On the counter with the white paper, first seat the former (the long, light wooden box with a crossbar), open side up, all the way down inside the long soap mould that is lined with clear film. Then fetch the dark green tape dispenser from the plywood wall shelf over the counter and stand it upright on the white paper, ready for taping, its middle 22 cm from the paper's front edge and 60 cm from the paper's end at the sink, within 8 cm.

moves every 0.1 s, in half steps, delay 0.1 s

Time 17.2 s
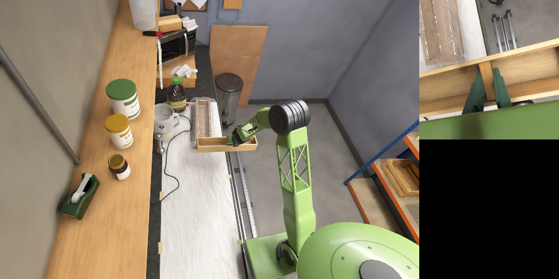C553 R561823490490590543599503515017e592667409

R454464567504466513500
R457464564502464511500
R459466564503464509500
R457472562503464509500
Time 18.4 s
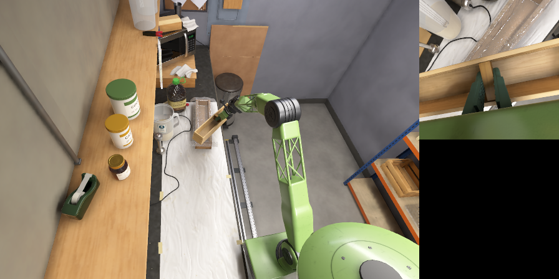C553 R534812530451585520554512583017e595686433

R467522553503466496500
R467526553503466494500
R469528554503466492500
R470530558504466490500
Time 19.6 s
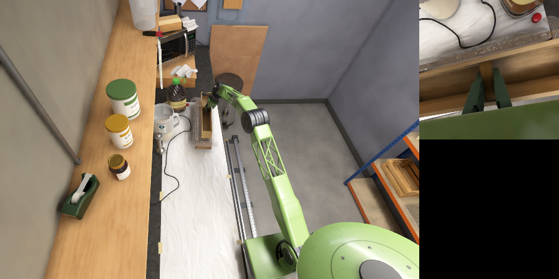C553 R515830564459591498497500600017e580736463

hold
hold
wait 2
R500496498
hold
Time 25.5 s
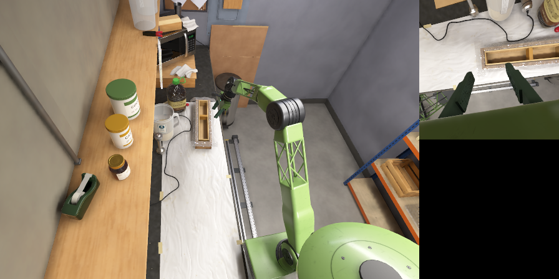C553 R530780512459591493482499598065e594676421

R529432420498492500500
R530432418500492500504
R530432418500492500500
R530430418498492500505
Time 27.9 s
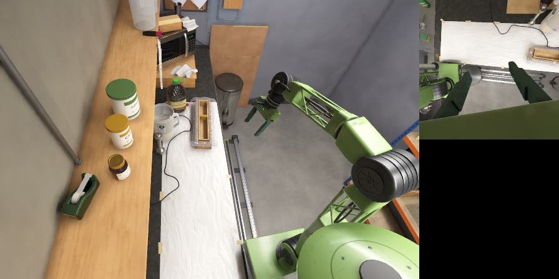C553 R564706423462591482458500591079e630632328

hold
hold
R500492500e500492500
R500476500e500476500
R500462500e500462500
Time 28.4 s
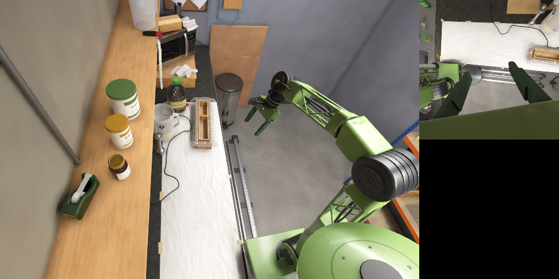C553 R563704423462591482458500591079e630632328

R500452500e500458500
R500450500e500458500
R500454500e500458500
R500458500e500458500
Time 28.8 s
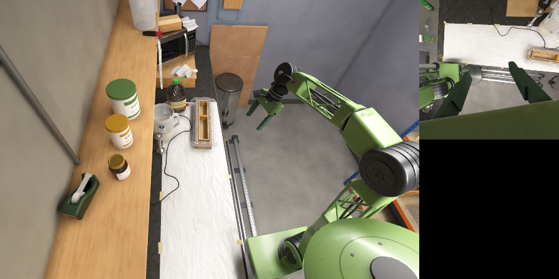C553 R564694423462591482458500591079e630623328

R500458500e500458500
R500458500e500458500
R500462500e500458502
R500472502e500458502
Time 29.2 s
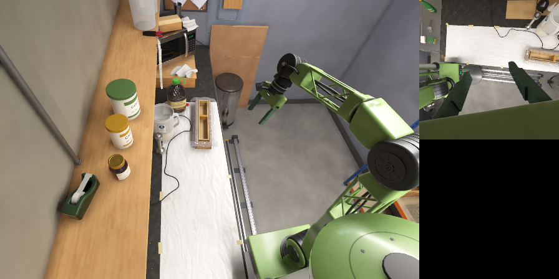C553 R564685423462591482458500591079e630614328

R500486502e500474502
R500496500
hold
hold
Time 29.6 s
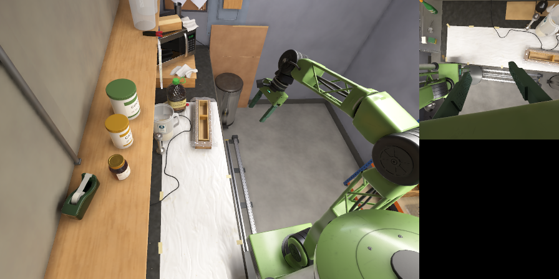C553 R563682423462591482458500591079e630608328

hold
hold
B500500504
B501500512
B503500523
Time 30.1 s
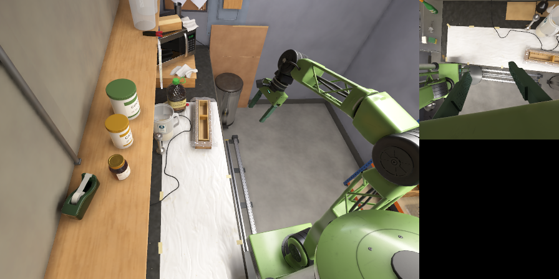C553 R563682422462591482457500590079e630608328

B505500533
B506499542
B507498551
B508498559
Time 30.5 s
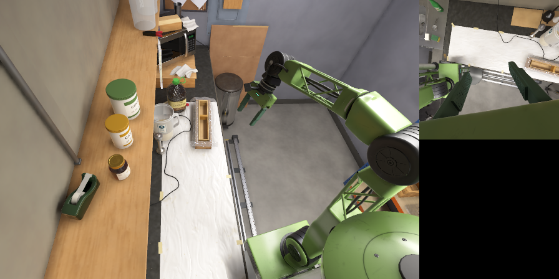C553 R549682415465591478448500585079e627608329

B509498565
B510498571
B511497575
B511495578
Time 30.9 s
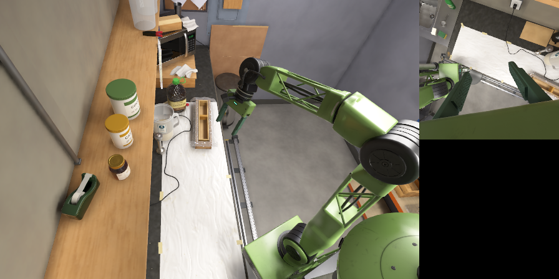C553 R527682399470591471431500573079e622608330

B510494579
B510494579
B510494578
B509493576
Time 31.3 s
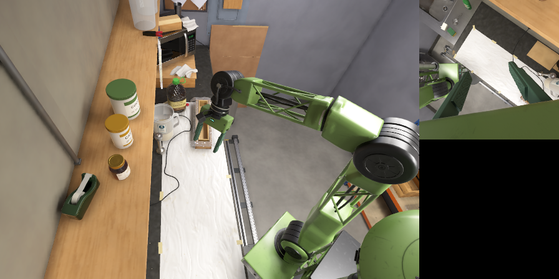C553 R508682375478591465416500554079e616608330

B508493572
B508494566
B506494560
B504494552
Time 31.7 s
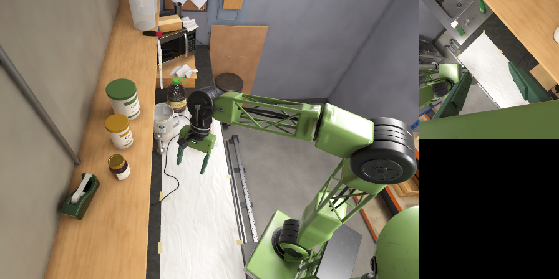C553 R496682351486591461406500535079e611608330

B504495544
B503496535
B502497525
B501499514
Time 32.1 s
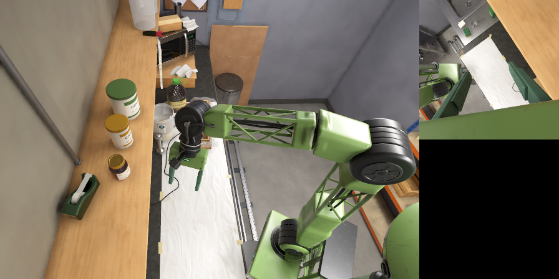C553 R493682335491591460403500523079e609608329

hold
hold
hold
hold
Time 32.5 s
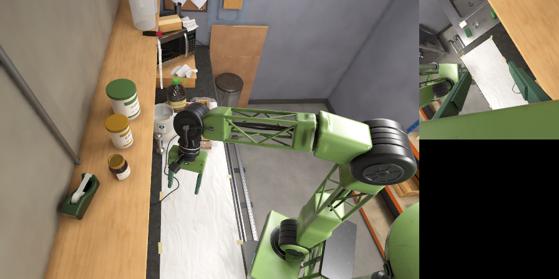C553 R493682333491591459402500522079e609608329

hold
R478500500
R451500502
R420502505
R406502505
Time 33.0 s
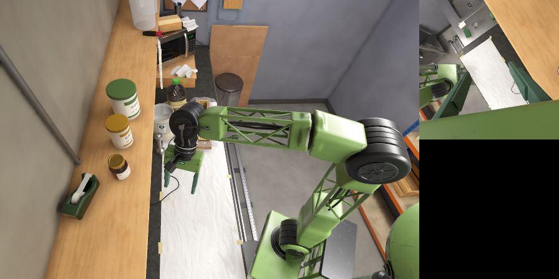C553 R488682333491591459402500522079e604609330

R400500506
R396500505500498500500
R398500503
R398502503
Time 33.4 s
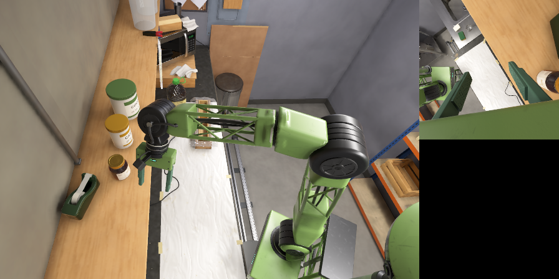C553 R467682335492591459402501521079e584613334

R398502505500500502500
R398502505
R398500505498498502500
R398500503
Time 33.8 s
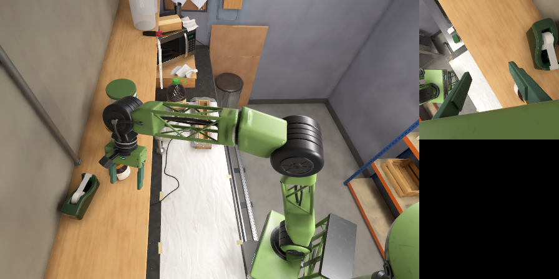C553 R444682335492591459402501521079e562619337

R398502505
R398502503
R404500504
R412502504
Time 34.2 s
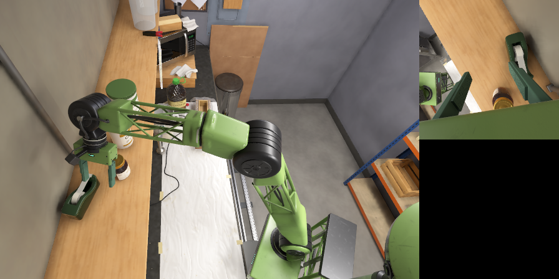C553 R422682336492591459402501519079e540630341

R433500503500498502500
R453500502
R478498500
hold
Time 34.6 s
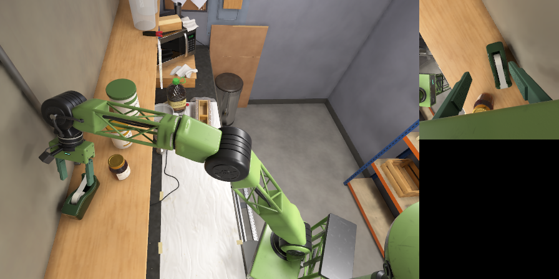C553 R407682337492591459402500518079e524640343

hold
hold
hold
hold
R500500502
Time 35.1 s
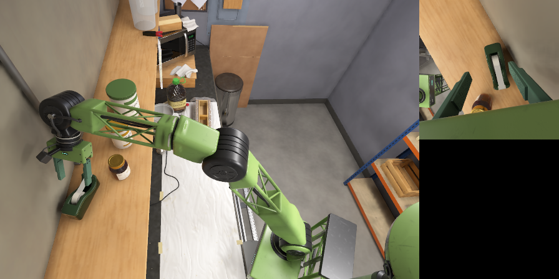C553 R406682337492591458402500519079e523641343

hold
hold
hold
R495520503
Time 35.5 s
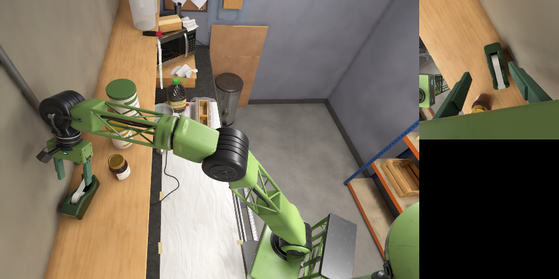C553 R406682337492591458402500519079e523641343

R491546507
R485570508
R483582507
R486584502
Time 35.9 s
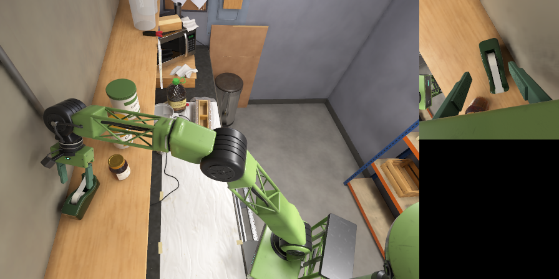C553 R403693338492591458402500519079e522642343

R489578494
R492564485
R495552481
R497542481
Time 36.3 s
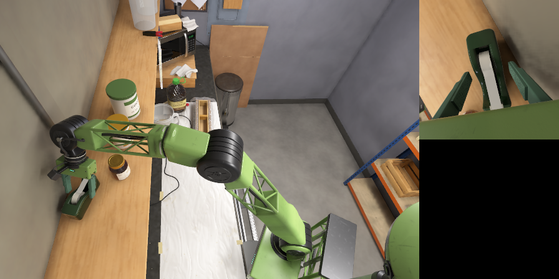C553 R401709336492591458402500519079e520644343

R498530486
R497516491
hold
hold
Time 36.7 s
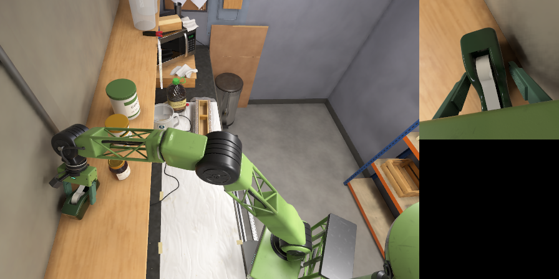C553 R400715334492591458402500519079e519644342

R500500500500498500460
R500500500500498500460
R500500500500500500460
R502500500500500500460
R500500500500500500460
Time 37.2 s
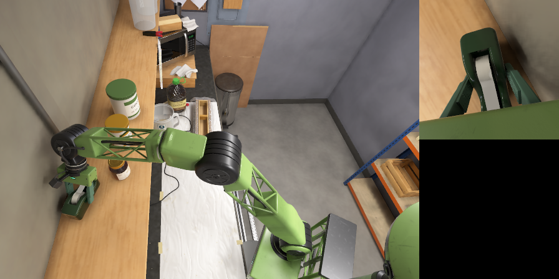C553 R400715334492591458402500518057e519644342

R500500500500500498490
R500500500500500500490
R500500500500500500490
hold
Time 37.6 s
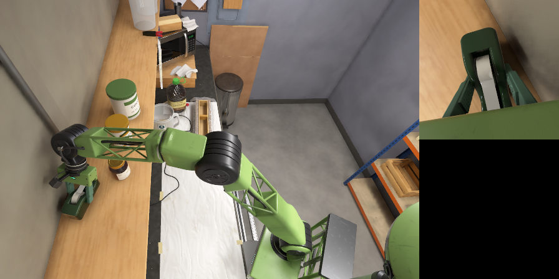C553 R400715334492591458402500518057e519644342

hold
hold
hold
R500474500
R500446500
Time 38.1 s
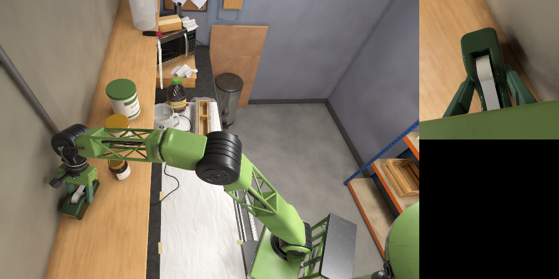C553 R400715334492591458402500518057e519644342

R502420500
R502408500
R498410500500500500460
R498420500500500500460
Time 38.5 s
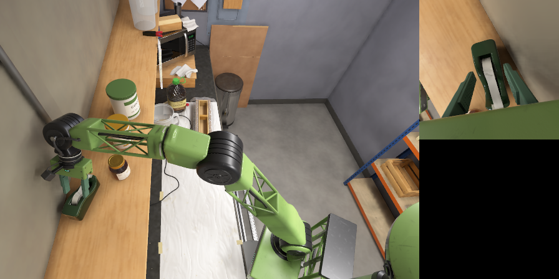C553 R401699334493591459402500518058e519644342

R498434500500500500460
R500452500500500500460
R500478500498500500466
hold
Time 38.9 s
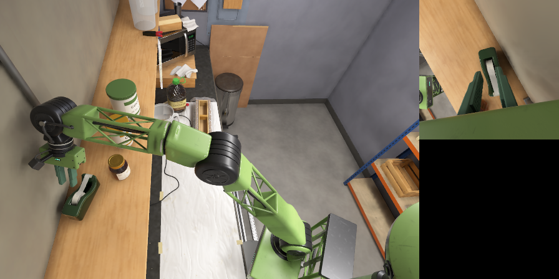C553 R401684334493591459402500518020e518645342

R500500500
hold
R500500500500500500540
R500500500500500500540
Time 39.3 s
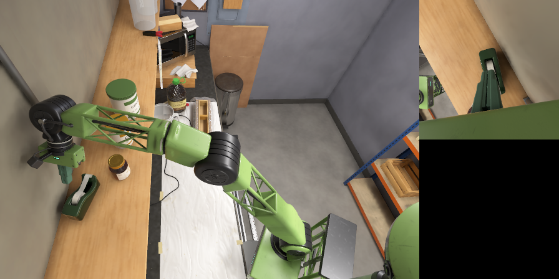C553 R401684334493591458402500518000e518645342

R500500500500500500540
R500500500500500500540
R500500500500500500540
R500500500500500500537
